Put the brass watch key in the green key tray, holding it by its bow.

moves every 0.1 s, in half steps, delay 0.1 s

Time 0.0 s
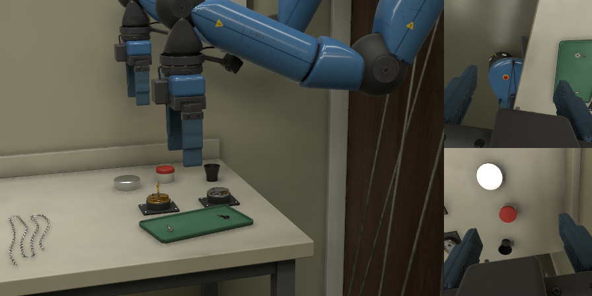C514 R453576653500600500471500596094e529542649 L484576532500600500471500596094e560541540

hold
R504504487
R508514466
R510518449500490500500
R513518439500476500500
R514514436500468500500
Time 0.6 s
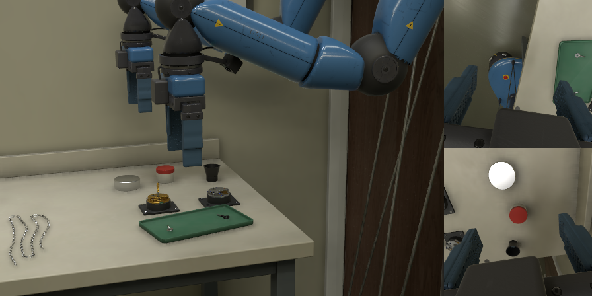C514 R455579645500600500466500594094e531542647 L484576532500600500471500596094e560541540

R514512436500466500500
R514512436500466500500
R514512436500464500500
R514512436498464499500
R514512436498466499500
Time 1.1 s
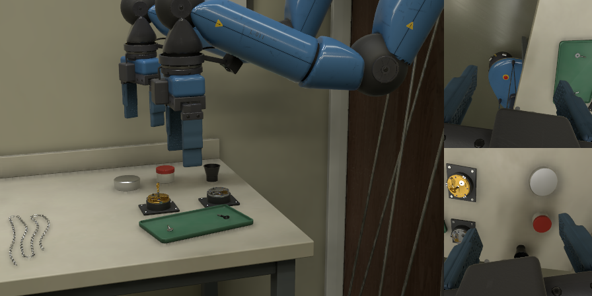C514 R459583627500600501437499577094e535544641 L484576532500600500471500596094e560541540

R514512436500466500500
R514512436499466502500
R514512436497466501500
R514514436498466499500
R514516437500464500500
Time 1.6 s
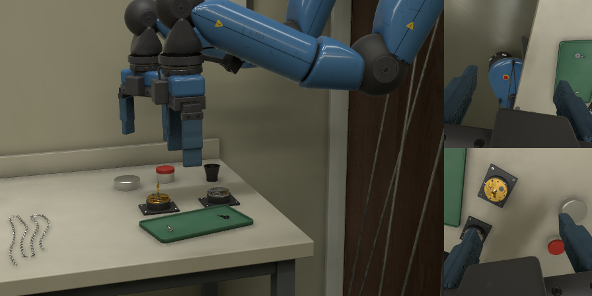C514 R463586609500600500415500553094e536544636 L484576532500600500471500596094e560541540

R514518437500464500500
R512520450500470500500
R508522466500478500500
R505516482498488499500
hold
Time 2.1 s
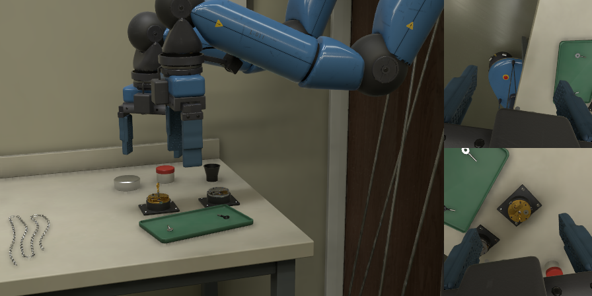C514 R466592595500600501404500527094e536543631 L484576532500600500471500596094e560541540

hold
hold
R502504501500500500460
R502518505500502500460
R503534513500506500460
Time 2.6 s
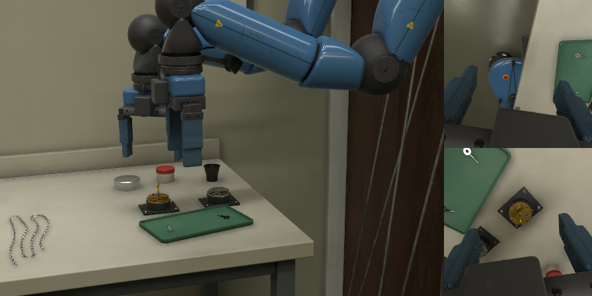C514 R466593595500600500404500527094e537543631 L484576532500600500471500596094e560541540

R504546515500508500500
R503550513499506502500
R503546508499502502460
R502538505500500500460
R501528503500500500468
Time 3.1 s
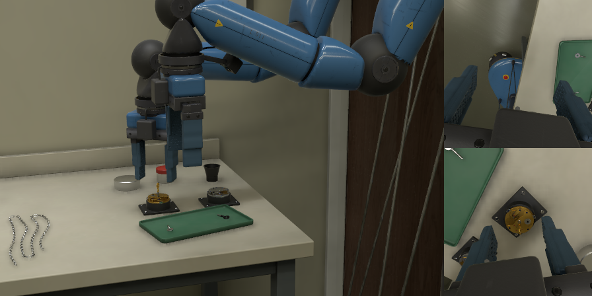C514 R466606598500600500405500531049e539544633 L484576532500600500471500596094e560541540

R500516500
R501508498
hold
hold
hold
R500498500500500500476
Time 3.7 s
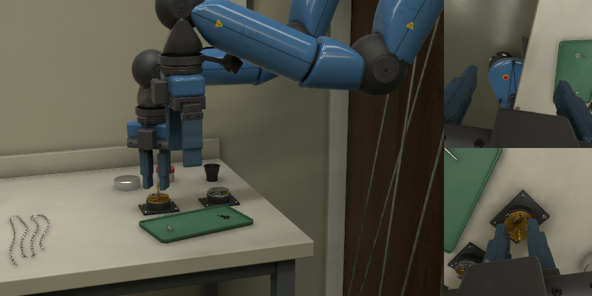C514 R466609598500600500405500531024e538544633 L484576532500600500471500596094e560541540

hold
hold
hold
hold
hold
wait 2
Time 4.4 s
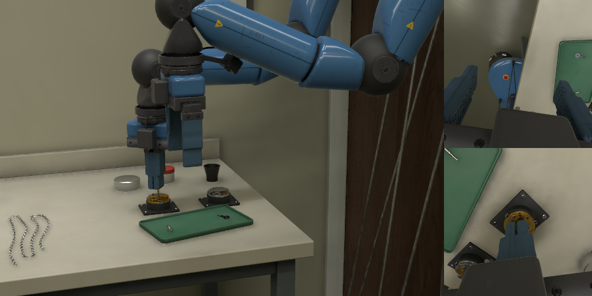C514 R466609598500600500405500531001e538544632 L484576532500600500471500596094e560541540

R500496500
R500492500
R502484501
R502474501
R500476500
hold
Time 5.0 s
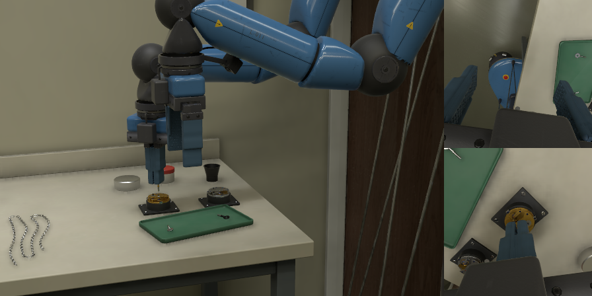C514 R466606598500600500405500531001e539544633 L484576532500600500471500596094e560541540

hold
hold
R509492491489502499500
R517484479479504498500
R525484472470506498500 L502498501
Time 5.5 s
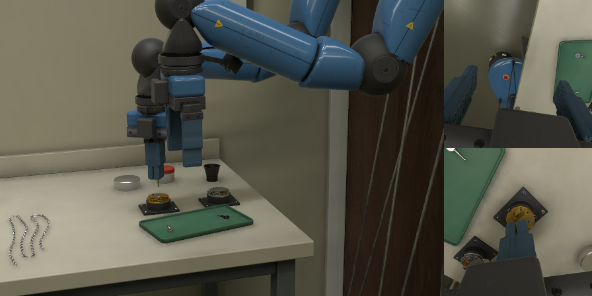C514 R467604598501600496405502532001e539545633 L484576532500600500471500596094e560541540

R530488468465506498500
R531494464463506497500
R532498462463506497500
R531504464463506497500
R530512463463506497500
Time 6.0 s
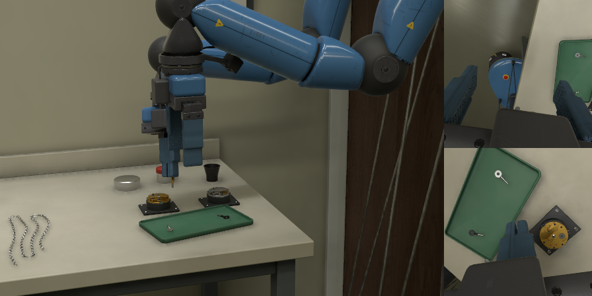C514 R475601588502594465407514535001e548548639 L484576532500600500471500596094e560541540

R528520467463506497500
R525526472463506497500
R520534479463506497500
R514540485465506498500
R508536493474504498500
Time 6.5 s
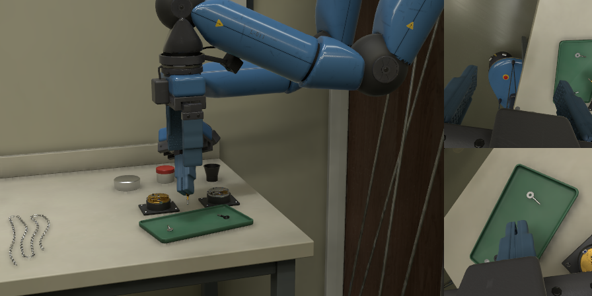C514 R482606580501578438410528533001e556550643 L484576532500600500471500596094e560541540

R504528497485502499500
R501520498
R500514500
R500506500500500500500
hold
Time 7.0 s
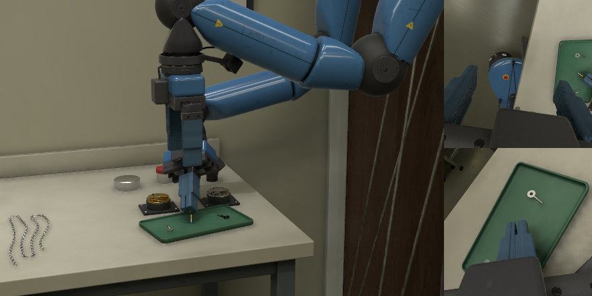C514 R483615579501567425411534530001e556550643 L484576532500600500471500596094e560541540

hold
R500500500500500500532
hold
hold
hold
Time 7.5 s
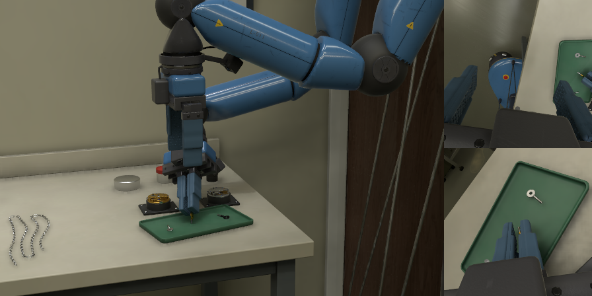C514 R483615579501566425411534530015e556550643 L484576532500600500471500596094e560541540

hold
hold
R504490506
R505474516
R510456530
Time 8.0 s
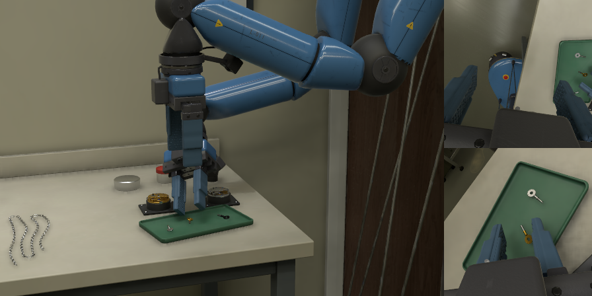C514 R483613580501566425411534530033e556550643 L484576532500600500471500596094e560541540

R517442547
R520442555
R520450550
R514466534
R506484514
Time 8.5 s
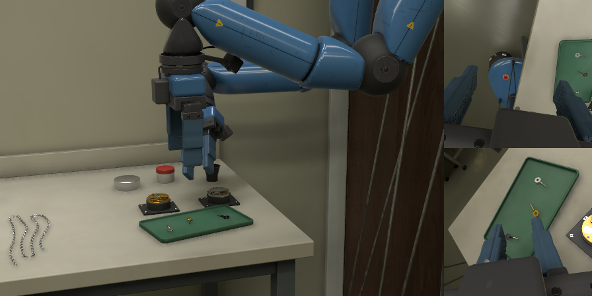C514 R488599592500567425411534530033e566551646 L484576532500600500471500596094e560541540

hold
R498500499
hold
hold
hold
hold
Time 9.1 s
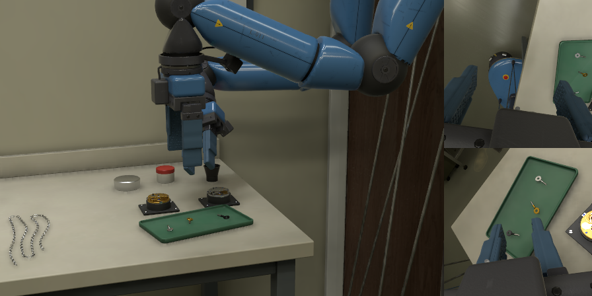C514 R488598593501566425411534530033e566551647 L484576532500600500471500596094e560541540

hold
hold
hold
hold
hold
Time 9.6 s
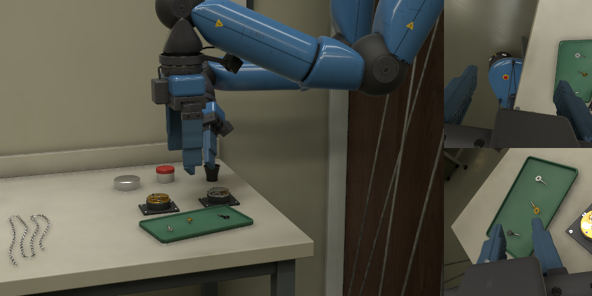C514 R488598593501566425411534530033e566551647 L484576532500600500471500596094e560541540

hold
hold
hold
hold
hold
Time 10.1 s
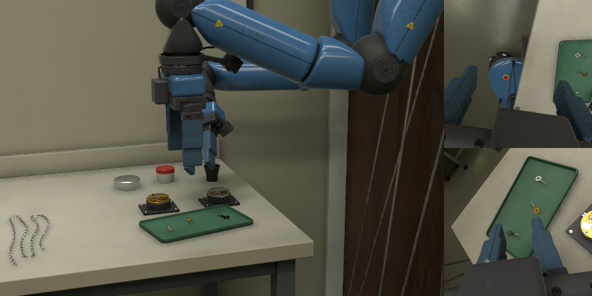C514 R488598593501566425411534530033e566551647 L484576532500600500471500596094e560541540

done
